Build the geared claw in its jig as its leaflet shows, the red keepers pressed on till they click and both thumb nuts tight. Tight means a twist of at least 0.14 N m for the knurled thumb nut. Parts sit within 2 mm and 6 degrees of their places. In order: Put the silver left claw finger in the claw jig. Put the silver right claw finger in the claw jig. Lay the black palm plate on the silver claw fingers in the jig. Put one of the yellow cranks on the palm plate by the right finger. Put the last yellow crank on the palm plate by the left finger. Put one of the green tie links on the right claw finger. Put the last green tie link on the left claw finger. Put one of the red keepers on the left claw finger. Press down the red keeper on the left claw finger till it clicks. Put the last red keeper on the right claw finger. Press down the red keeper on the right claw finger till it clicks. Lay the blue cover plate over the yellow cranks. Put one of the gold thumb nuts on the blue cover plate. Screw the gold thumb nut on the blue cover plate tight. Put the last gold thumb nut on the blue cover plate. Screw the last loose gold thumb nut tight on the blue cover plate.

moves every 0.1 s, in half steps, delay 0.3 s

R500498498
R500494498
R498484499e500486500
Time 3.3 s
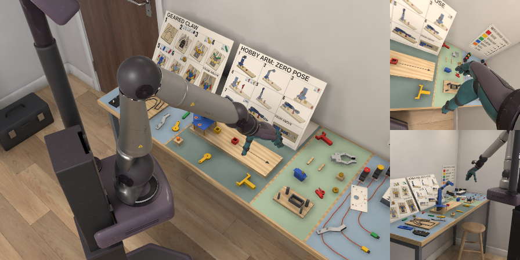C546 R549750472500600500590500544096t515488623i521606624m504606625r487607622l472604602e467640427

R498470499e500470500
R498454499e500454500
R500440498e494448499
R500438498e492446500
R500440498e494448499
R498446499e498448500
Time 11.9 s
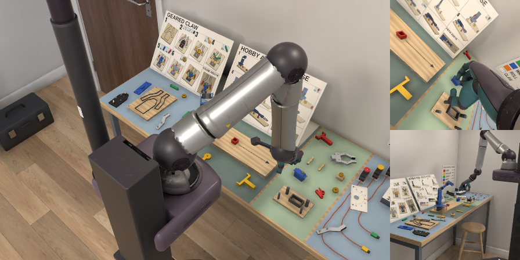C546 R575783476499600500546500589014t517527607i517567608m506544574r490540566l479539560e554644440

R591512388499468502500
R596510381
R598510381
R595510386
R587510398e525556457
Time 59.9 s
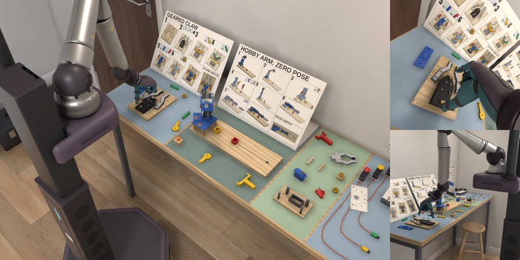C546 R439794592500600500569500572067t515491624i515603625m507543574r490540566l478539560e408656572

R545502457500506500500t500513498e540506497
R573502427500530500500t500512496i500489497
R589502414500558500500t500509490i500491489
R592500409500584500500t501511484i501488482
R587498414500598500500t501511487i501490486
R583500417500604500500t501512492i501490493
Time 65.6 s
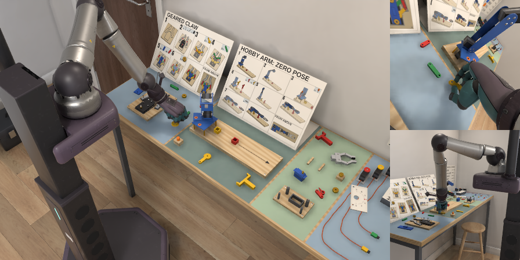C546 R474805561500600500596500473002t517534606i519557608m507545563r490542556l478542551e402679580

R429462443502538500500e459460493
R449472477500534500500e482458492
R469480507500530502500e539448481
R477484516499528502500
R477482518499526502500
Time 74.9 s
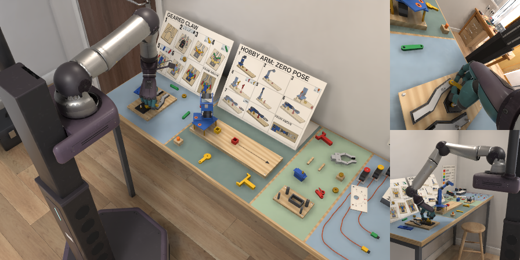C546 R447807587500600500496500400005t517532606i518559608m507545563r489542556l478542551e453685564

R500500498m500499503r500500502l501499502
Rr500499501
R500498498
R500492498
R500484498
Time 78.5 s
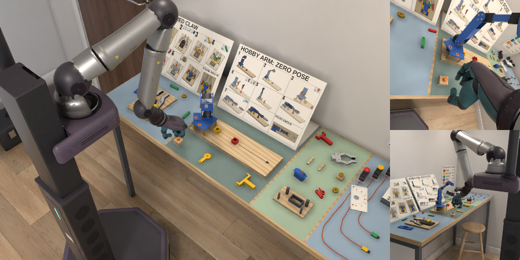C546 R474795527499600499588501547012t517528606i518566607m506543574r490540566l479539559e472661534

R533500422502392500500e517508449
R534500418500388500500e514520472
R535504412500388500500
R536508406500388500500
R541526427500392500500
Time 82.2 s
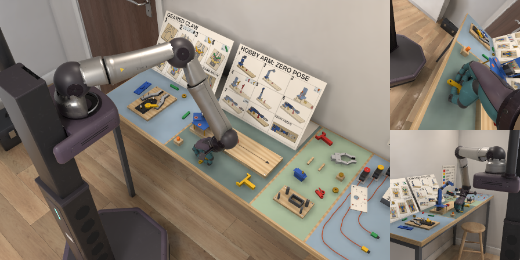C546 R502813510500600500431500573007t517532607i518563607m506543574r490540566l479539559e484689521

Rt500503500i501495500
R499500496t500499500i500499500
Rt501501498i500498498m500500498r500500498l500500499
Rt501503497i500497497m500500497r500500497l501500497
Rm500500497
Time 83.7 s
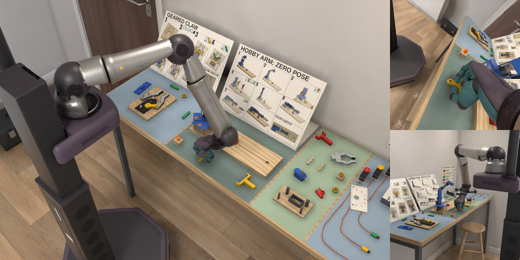C546 R502809510500600500431500573001t517534606i518557608m507544566r490540559l479540553e484685522

hold
hold
R479496478r500501499
R455492455500502500500
R427476427500510500500
R416462421500520500500e503448458
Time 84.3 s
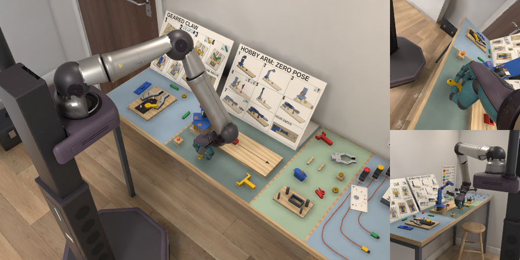C546 R502805510500600500431500573002t517534606i518557608m507545563r490542557l478542551e483682523

R419448470500536500500
R428444535500548500500
R436458597500562500500
R436476622500570502500
R437492628500578502500
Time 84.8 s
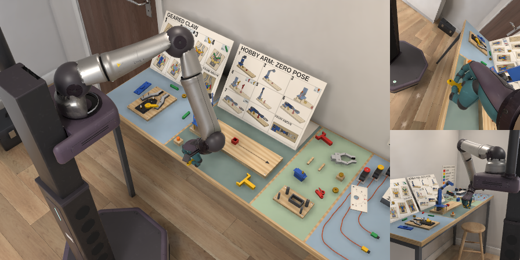C546 R489800498500600500439500579002t517534606i518557608m507545563r490542556l478542551e484674517

R436496624500584502500
R438498621500588500500
R437498617500590500500
R440498614500588500500
R440498613500588500500e449510606
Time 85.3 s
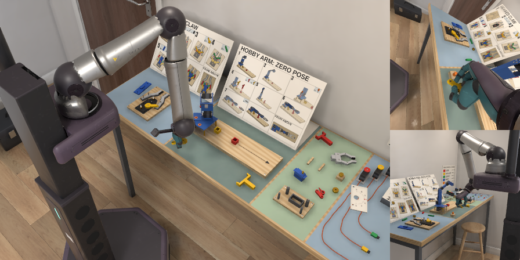C546 R475795521500600500486500599002t517534606i518557608m507545563r490542556l478542551e478661522

R443498610500586498500e416512649
R443500608500584498500e391510659
R443500610499582496500e379500641
R442500614499580496500
R438498621500578498500
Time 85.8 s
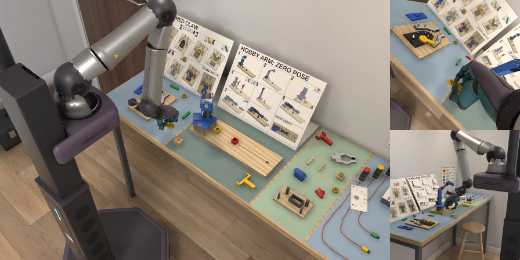C546 R462795546498600500550501587002t517534606i518557608m507545563r490542556l478542551e469659538

R435498628501576498500
R431498635501568498500t502504499r499501499e378490567
R428498640502560500500e397502553
R432506633500544500500e428518541
R440518613500530502500
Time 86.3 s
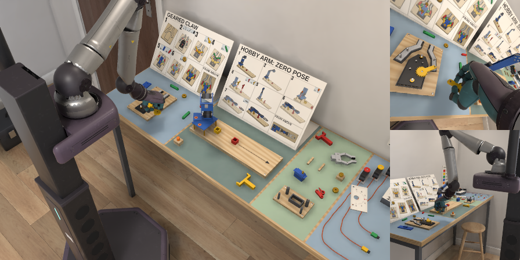C546 R449795570499600500589501545001t517534606i518557608m507545563r490542556l478542551e442658562

R457530580498516500500
R475538545500508500500
R490532519
hold
R502506500
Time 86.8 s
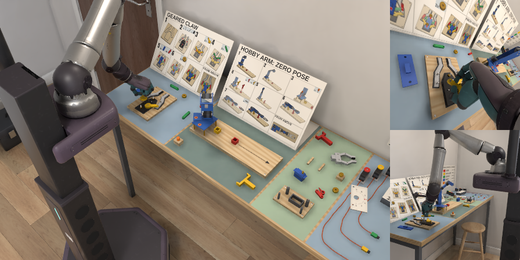C546 R435797596500600500599500515002t518534606i518557608m507545563r490543556l478542551e426662571

hold
hold
hold
hold
hold
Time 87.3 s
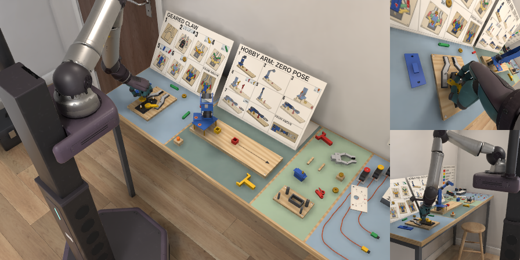C546 R433802598500600500599500514002t518534606i518557608m507545563r490543556l478542551e425666573

R501498496
hold
hold
R501498498
Rt499505498
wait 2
R500504498
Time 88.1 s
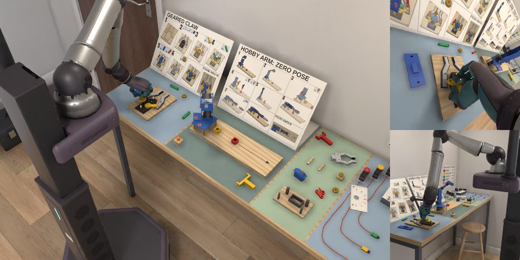C546 R433802598500600500599500514002t518534607i518557608m507545563r490543556l478542551e425666573

R499508496500498500500
R501508496
R501504496
hold
hold
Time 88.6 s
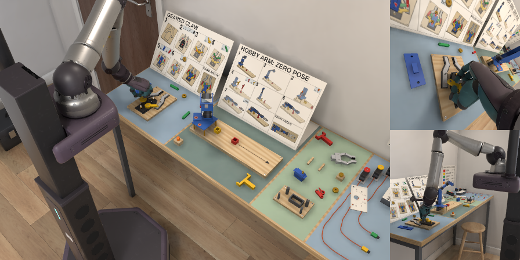C546 R434802598500600500599500514002t517534606i518557608m507545563r490543556l478542551e425667573

R500500498
R498502500500502500500
R498506500
R498508500
R500510498
R501510498
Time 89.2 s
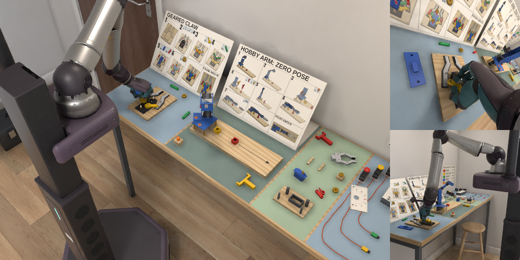C546 R434804598500600500599500514002t517534606i518557608m507545563r490543556l478542551e425668574

R501510498
R500512498
R500512498
R499510496
hold
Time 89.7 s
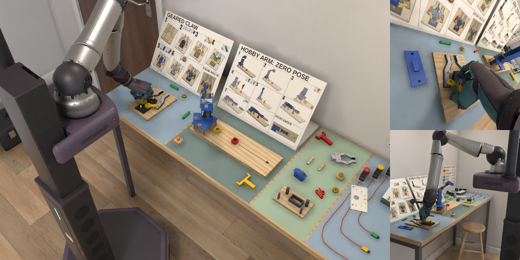C546 R434806598500600500599500513002t517534606i518557608m507545563r490543556l478542551e425670574

R500502498
R500500498
hold
hold
Rt501502499i501497498
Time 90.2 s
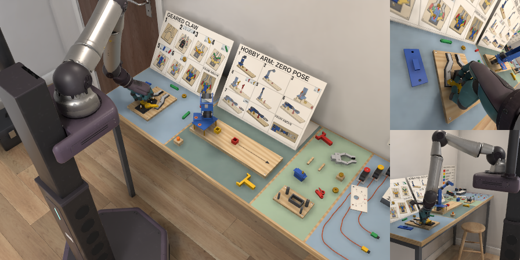C546 R434808598500600500599500514002t517534606i518557608m507545563r490543556l478542551e425672575

Rt499500500i500499500
Rt500498500i500502500
Rt500495501i499504500
Rt500495500i499505499
Rt500497500i499505500m500500501r500499501l500500501
Rt500500499m500499505r500498504l501498503
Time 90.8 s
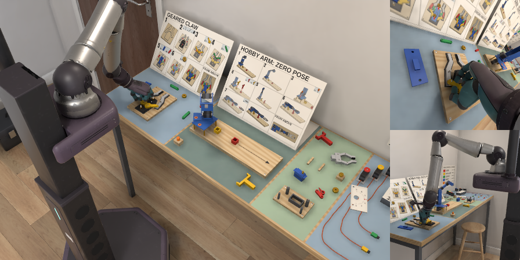C546 R433808598500600500599500514003t517533607i518558608m507545563r490543556l478542551e425672575

hold
Rm500499504r500499504
Ri500501500r500500502l500500501
R501496498m500500501l500500501
R501492498
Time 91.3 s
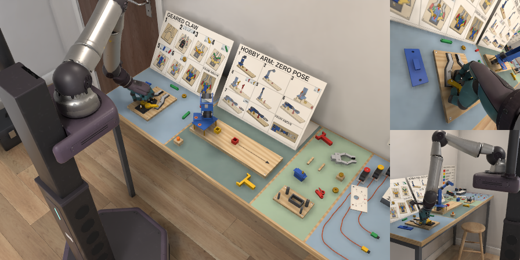C546 R433808598500600500599500514009t517529606i518564608m507544567r490541559l478540554e425672575

R501484498i500501500
R499470496
R500460498m500500502r500500501l500500501
R500452498m500500504r500500502l501499502
R500460498m500500504l501499503
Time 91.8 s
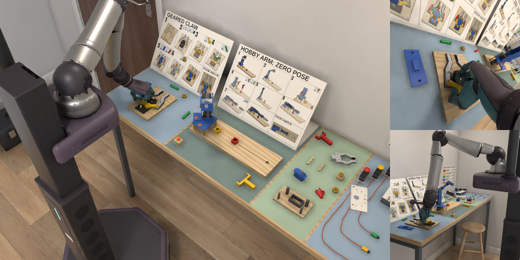C546 R434806598500600500599500514009t517530606i518564608m506544568r490541561l478540555e425671575

Rm500500503r500500502
Ri500499500m500500502r500500502l500500502
Rr500500502
R501498498r500500502l500500501
hold
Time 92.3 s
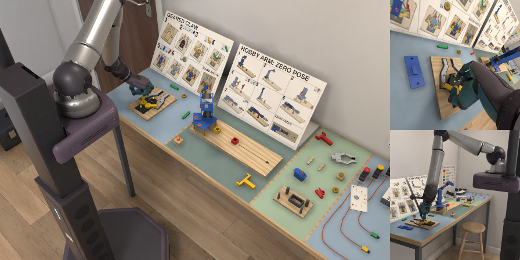C546 R433799598500600500599500514009t517530606i518565608m507543573r490541563l479539558e425664572

R512490491t501498500i500502500r500499501
R530478481500502500500
R563472463500512500500t500498500
R598476446500528500500
R623488430500550500500
R633494426500568500500
R635498426500578500500
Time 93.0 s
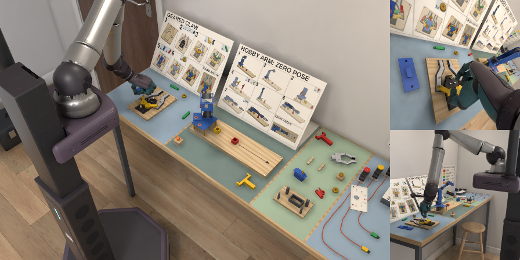C546 R438796596500600500599500512012t518528606i518566608m507543574r490540566l478539559e428661570

R633500426500582500500
R625512430500574500500
R611532437500558500500
R583550452500538500500
R549556470500520500500
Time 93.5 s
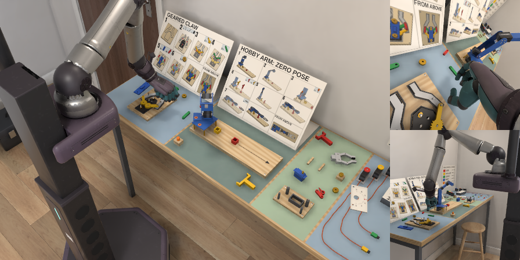C546 R466795582500600500594500466012t517527606i518566608m507543574r490540566l478539559e445660562

R520546487
hold
hold
hold
hold
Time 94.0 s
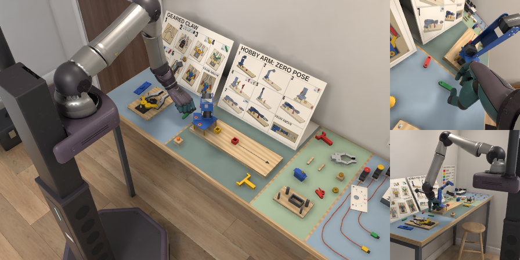C546 R482804574499600500580501440012t517527606i518566608m507543574r490540566l478539559e456670558

R500518498500502500500
R500534500
R500542500
R500534500
R500524498
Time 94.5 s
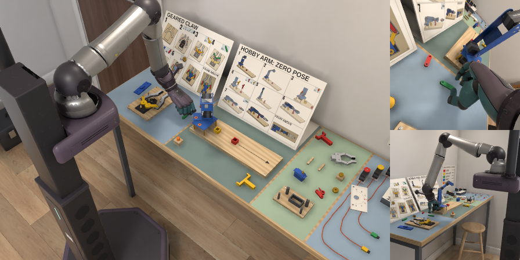C546 R482807574500600500580500440012t517527606i518566608m507543574r490540566l478539559e456671558

R500516498
R500510498
R500504498
hold
Ri499501501
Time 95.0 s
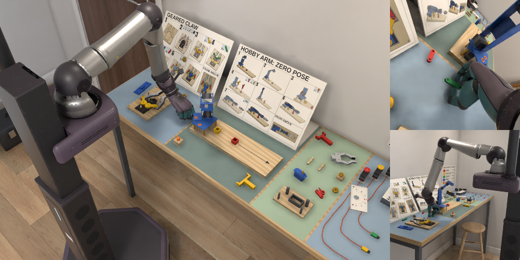C546 R482813574500600500580500440012t517527606i518566607m507543574r490540566l478539559e456678560

hold
Rt500505500i500496501
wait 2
Rt500502500i500495500
hold
Rt500502500i500495500
R498500499t500502500i500496500
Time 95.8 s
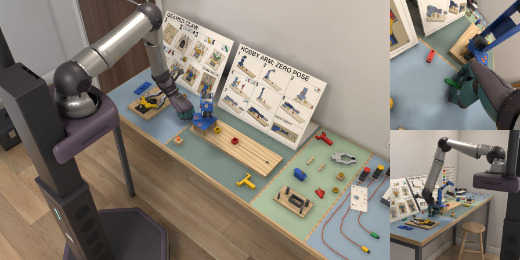C546 R483813574500600500580500440007t517532606i518563607m507543574r490540566l478539559e456678560

Rt500503500i500496500
Rt501499500i500500501
Rt501501499i501498499m500500499r500500499
Rt501503498i501496498m500500497r500500497l501500497
hold
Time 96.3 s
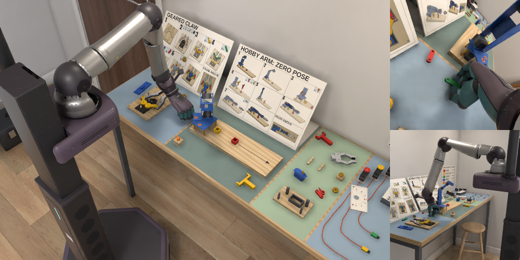C546 R483813574500600500580500440002t517534607i518559608m507543574r490540566l478539559e456678560

Rt500504498m500500497r500500497
R498494500i500496499m500500497r500500497l501501497
R498490499m500500497
R500480498m500500497r500500497
R501472496t500504499i501495498m500500497r500501497l500500498
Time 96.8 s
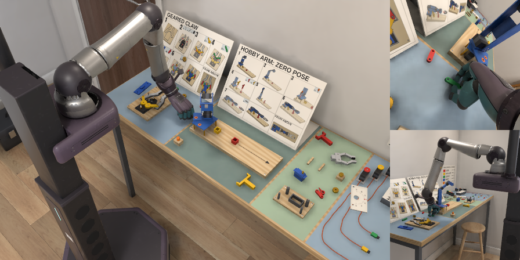C546 R482813574500600500580500440001t518535606i519558607m507543570r490540563l479539556e456678560

R501462498
R500460498m500500497r500501498l500501498e493464496
R500470498
R500484498m500501498r500501498l500501499
hold
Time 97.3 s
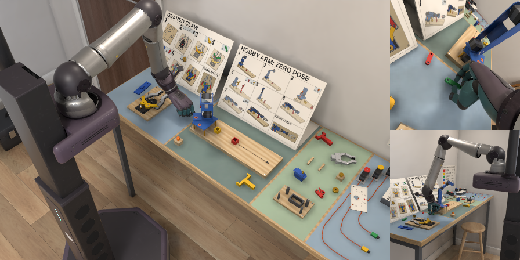C546 R482808574500600500580500440001t517534606i519557608m507544566r490541558l479540553e456674559

hold
R496472501500502500500m500501499r499501499l500501499
R487450505500506500500
R458436522500526498500
R425446538500550500500
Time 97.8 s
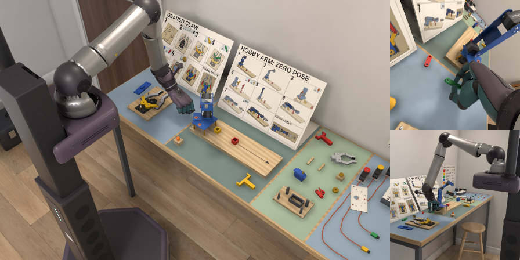C546 R482805574499600500580500440002t517534606i519557608m507545563r490542557l478541551e455671559

R405466551500574500500
R400484556500590500500
R400496554500596500500
R400502554500596502500
R403512551500582502500
